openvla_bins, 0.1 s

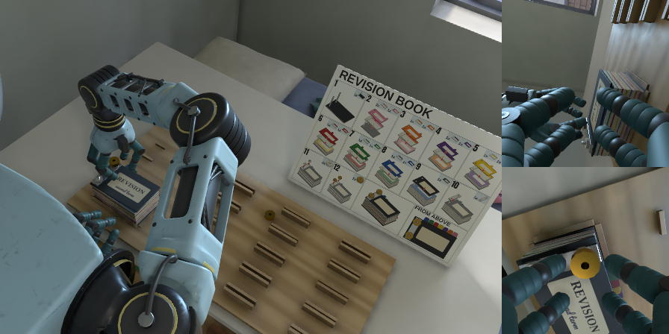R -291 -4 1022, -10 64 77, 75 -46 47, 30, tips 19 -23 131, 19 23 131, -19 22 131, -19 -22 131. L -285 114 905, 51 -56 65, 1 76 64, 17, tips 19 17 131, 19 -16 131, -19 -16 131, -19 16 131. Base. Camera 897, 9 -64 -77

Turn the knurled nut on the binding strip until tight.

129 126 130 132 103 98 69 128 128 128 128 128 128 128 128 128 128 128 128 128 128 128 128 128 128 39 128 128 128 128 128 128 128 128 128 128 128 128 128 128 128
